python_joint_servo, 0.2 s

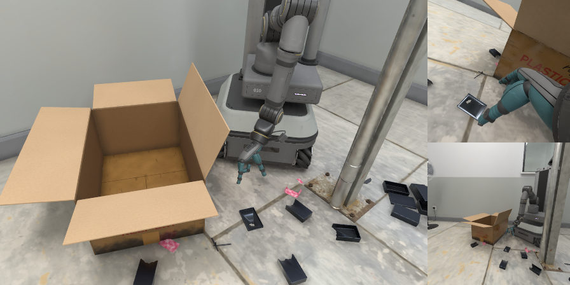R joints -9 58 -7 121 31 -35 46, 460 -38 156, 32 25 -91, 47 -88 -7, 56, tips 13 -9 104, 13 83 106, 5 37 63. Torso joints 8. Camera 1143 -77 784, -80 -10 -59, -15 99 3
arm.servo_j([-0.154, 1.016, -0.123, 2.114, 0.538, -0.617, 0.809])
arm.gripper.move(0.056)
arm.move_thumb(0.013, -0.009, 0.104)
arm.move_index(0.013, 0.083, 0.106)
arm.move_middle(0.005, 0.037, 0.063)
torso.move(0.008)

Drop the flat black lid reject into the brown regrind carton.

arm.servo_j([-0.189, 1.264, -0.099, 1.955, 0.623, -0.748, 0.845])
arm.move_thumb(0.013, -0.008, 0.104)
arm.move_index(0.013, 0.086, 0.105)
